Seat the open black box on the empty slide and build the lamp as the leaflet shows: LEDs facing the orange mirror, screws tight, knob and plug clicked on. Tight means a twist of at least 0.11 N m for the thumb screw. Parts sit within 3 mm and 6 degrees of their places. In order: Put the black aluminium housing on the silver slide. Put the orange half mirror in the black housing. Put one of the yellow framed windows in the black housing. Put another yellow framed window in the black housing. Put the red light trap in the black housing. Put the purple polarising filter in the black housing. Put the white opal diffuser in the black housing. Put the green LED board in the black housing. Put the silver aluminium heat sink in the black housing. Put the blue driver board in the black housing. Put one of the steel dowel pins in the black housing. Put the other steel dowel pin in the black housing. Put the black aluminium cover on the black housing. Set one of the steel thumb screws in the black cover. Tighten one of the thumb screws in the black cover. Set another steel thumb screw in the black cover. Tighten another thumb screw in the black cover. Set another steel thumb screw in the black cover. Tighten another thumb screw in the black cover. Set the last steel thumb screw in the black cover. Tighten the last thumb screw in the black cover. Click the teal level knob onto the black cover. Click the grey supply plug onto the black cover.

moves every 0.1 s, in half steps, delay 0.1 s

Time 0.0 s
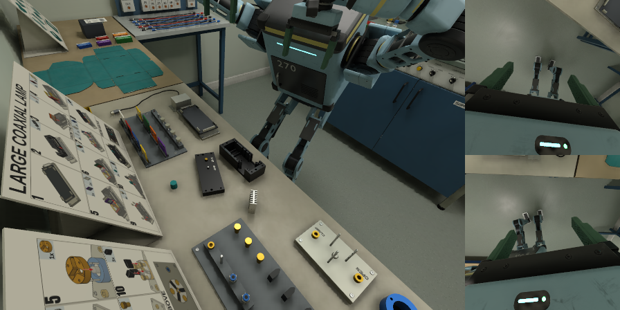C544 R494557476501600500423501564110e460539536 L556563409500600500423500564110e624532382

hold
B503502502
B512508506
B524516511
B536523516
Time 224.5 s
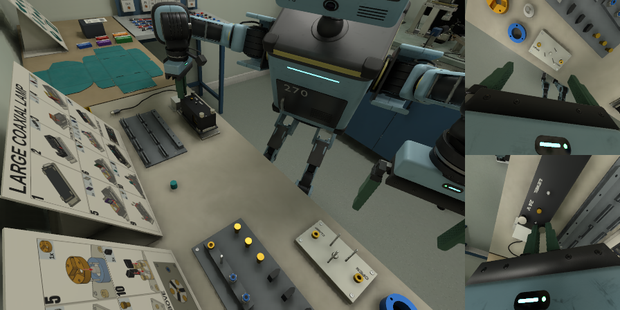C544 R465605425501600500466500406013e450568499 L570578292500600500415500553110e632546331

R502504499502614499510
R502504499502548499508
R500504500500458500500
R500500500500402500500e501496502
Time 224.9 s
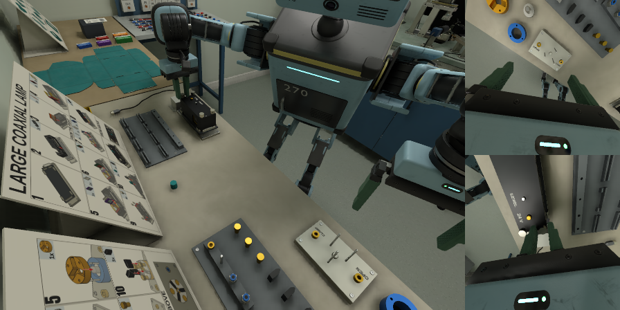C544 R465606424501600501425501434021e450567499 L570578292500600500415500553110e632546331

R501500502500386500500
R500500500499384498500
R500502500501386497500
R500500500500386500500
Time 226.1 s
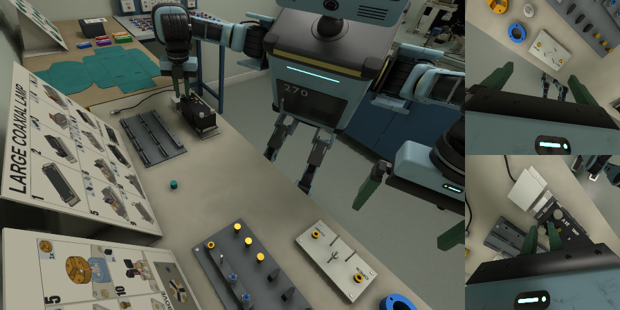C544 R465606425501600500599499512021e449568499 L570578292500600500415500553110e632546331

R500500500500386500500
R500500500500386500500
R500500500500384500500e502498499
R500500500499384498500
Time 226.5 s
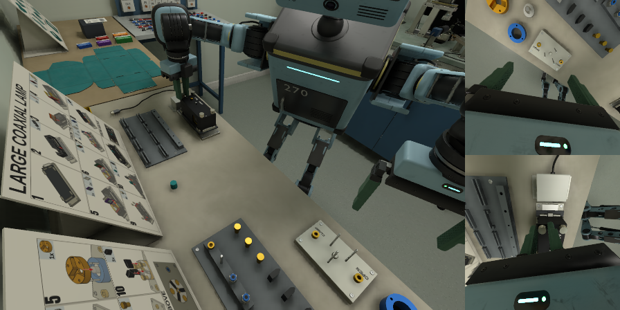C544 R465606425501600501556499583021e449569498 L570578292500600500415500553110e632546331

R500500500499386498500
R500500500502386499500
R500500500500384500500
R500500500499384498500e503498501
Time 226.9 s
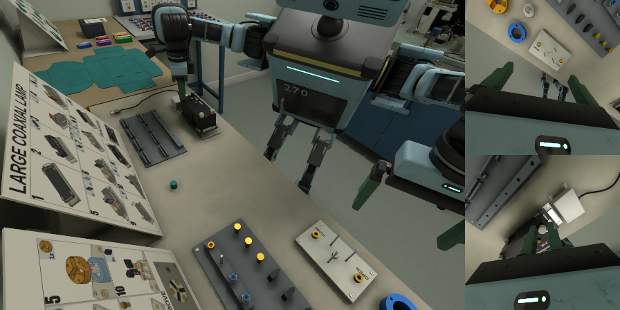C544 R465606425501600501475500597021e449569498 L570578292500600500415500553110e632546331

R500500500500386500500
R500500500500386500500
R500502500502384499500
R498500501499384498500e502500499
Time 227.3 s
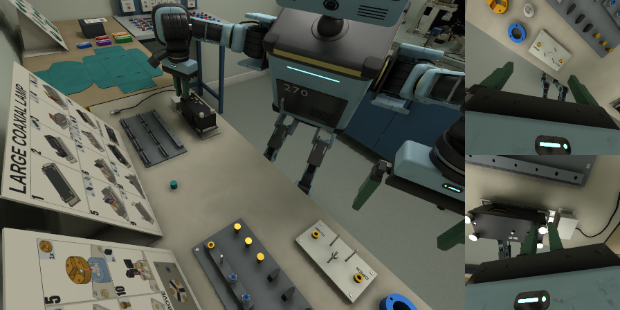C544 R465606425501600500416500554021e449569498 L570578292500600500415500553110e632546331

R500500500499428498479
R500500500500518500500
R500500500501588502500
R500500500501612502500
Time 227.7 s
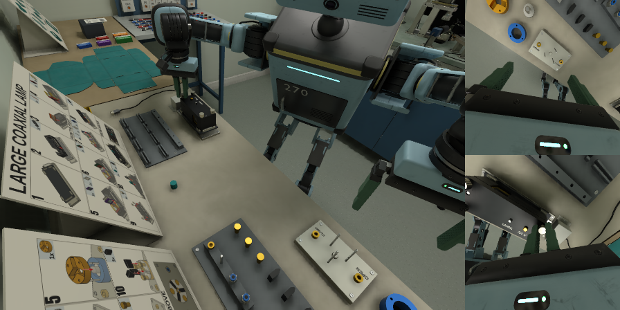C544 R465606425501600500403501524013e449569498 L570578292500600500415500553110e632546331

R500500500501614502500e501494502 Le500502500
R500500500501616502500
R500500500501616502500
R500500500501614502500
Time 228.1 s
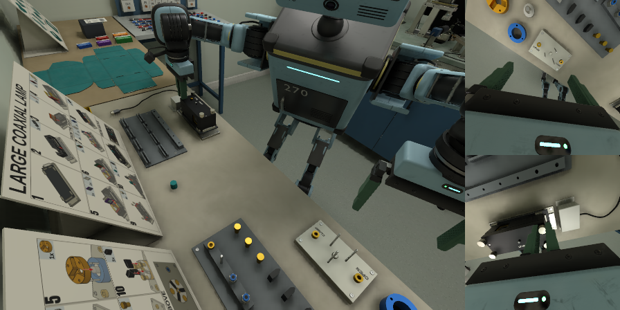C544 R465606425501600501454500589013e449568498 L570578292500600500415500553110e632546331

R500500500501614502500
R500500500501616502500e502494503
R500500500501616502500
R500500500501616502500
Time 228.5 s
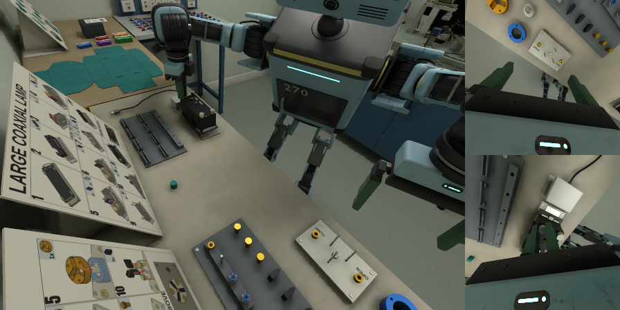C544 R465606425501600500537499593013e449568498 L570578292500600500415500553110e632546331

R500500500501614502500
R500500500501614502500
R501500502501614502500e502496503
R501500502501616502500
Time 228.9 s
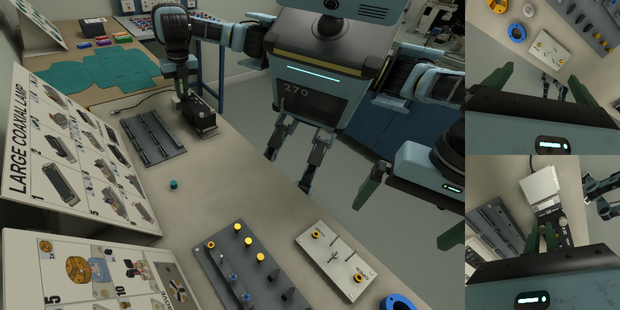C544 R465606425501600501594499533013e449568498 L570578292500600500415500553110e632546331

R501500502501616502500
R501500502500614500500
R501500502500614500500
R501500502501616502500e503494501
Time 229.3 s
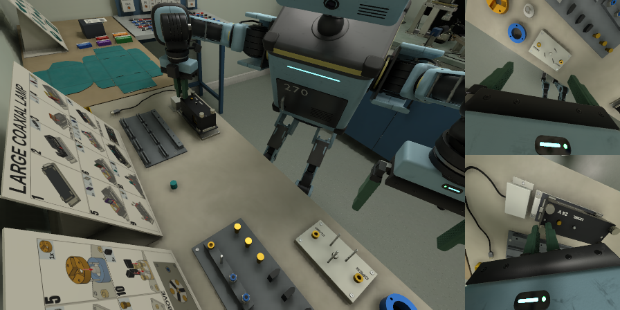C544 R465606425501600500587499451013e449568499 L570578292500600500415500553110e632546331

R501500502501616502500
R501500502501614502500
R501500502501614502500
R500500500501616502500
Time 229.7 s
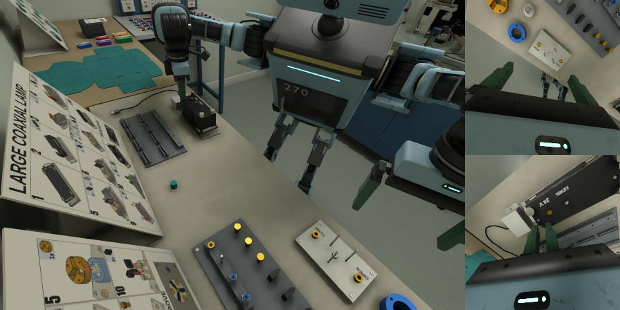C544 R465606425501600500520500402013e450567499 L570578292500600500415500553110e632546331

R500500500502616499500e500494500 Le498500501
R503500501500614500500
R503500501501614502500
R502500499502604499500
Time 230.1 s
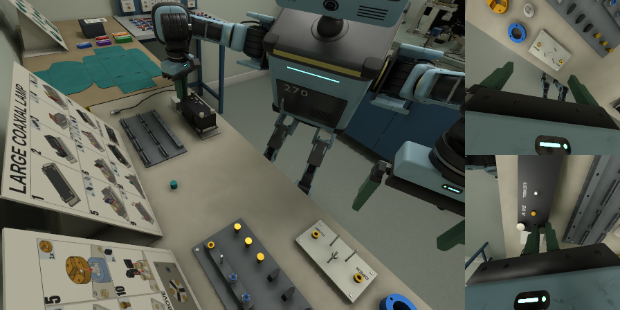C544 R465606425500600500439500421013e450567499 L570578292500600500415500553110e632546331

R502500499502564499500
R502500499500522500500
hold
hold
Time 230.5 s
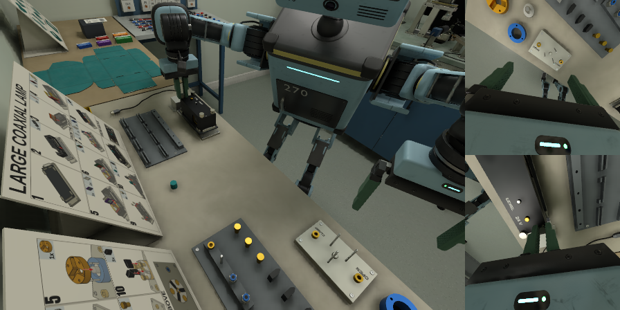C544 R465606425501600501413501450013e450567499 L570578292500600500415500553110e632546331

R500500500500452500510
R500500500499404498508e503494501
R500500500499386498500
R500498500499386498500
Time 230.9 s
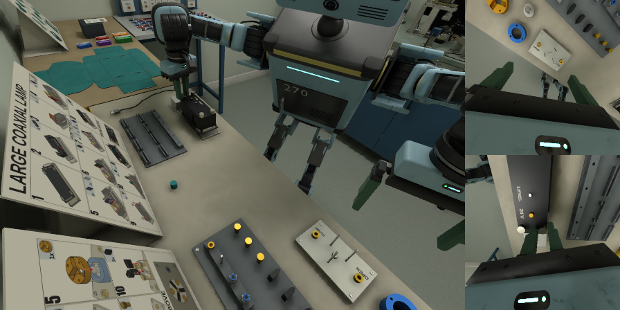C544 R465606425501600500444501417021e450567499 L570578292500600500415500553110e632546331

R501500502500386500500
R500500500500386500500
R500500500500384500500
R500500500499384498500
